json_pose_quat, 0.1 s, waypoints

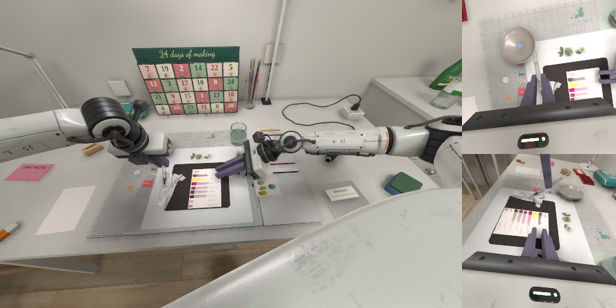R 447 -112 26, 30 77 -56, 93 -36 0, 14. L 526 62 69, 32 -11 -94, -32 -95 0, 12. Base. Head -22 49. Camera 142 -30 482, 61 -25 -75, -38 -92 0
{"right": {"position": [0.447, -0.112, 0.026], "rotation": [0.264, -0.728, -0.501, -0.386], "gripper": 0.014}, "left": {"position": [0.526, 0.062, 0.069], "rotation": [0.027, 0.971, -0.162, 0.172], "gripper": 0.012}, "base": [0.000, 0.000, 0.000], "head": [-0.391, 0.851]}

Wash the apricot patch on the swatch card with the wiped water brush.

{"right": {"position": [0.446, -0.113, 0.025], "rotation": [0.261, -0.731, -0.503, -0.379]}, "left": {"position": [0.528, 0.066, 0.069], "rotation": [0.029, 0.972, -0.161, 0.168], "gripper": 0.009}, "head": [-0.388, 0.844]}
